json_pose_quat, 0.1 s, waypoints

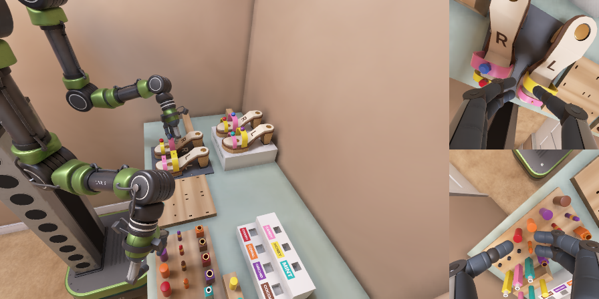R 302 -473 948, 0 0 -100, 58 81 0, 28, tips 0 -24 129, 12 22 130, -12 22 131. L 420 40 954, 0 1 -100, 35 -94 -1, 26, tips 0 22 145, 12 -21 147, -12 -21 147. Base. Camera 389 -747 1539, 25 72 -64, 96 -29 5
{"right": {"position": [0.302, -0.473, 0.948], "rotation": [0.002, -0.307, -0.952, -0.002], "gripper": 0.028, "thumb": [0.000, -0.024, 0.129], "index": [0.012, 0.022, 0.130], "middle": [-0.012, 0.022, 0.131]}, "left": {"position": [0.420, 0.040, 0.954], "rotation": [0.007, -0.984, -0.177, 0.001], "gripper": 0.026, "thumb": [0.000, 0.022, 0.145], "index": [0.012, -0.021, 0.147], "middle": [-0.012, -0.021, 0.147]}, "base": [0.000, 0.000, 0.000]}

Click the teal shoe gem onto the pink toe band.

{"right": {"position": [0.302, -0.474, 0.948], "gripper": 0.029}, "left": {"position": [0.421, -0.034, 0.954], "rotation": [0.001, -0.988, -0.156, -0.001], "gripper": 0.028, "thumb": [0.000, 0.023, 0.145], "index": [0.012, -0.022, 0.147], "middle": [-0.012, -0.022, 0.147]}, "base": [0.001, 0.000, 0.000]}
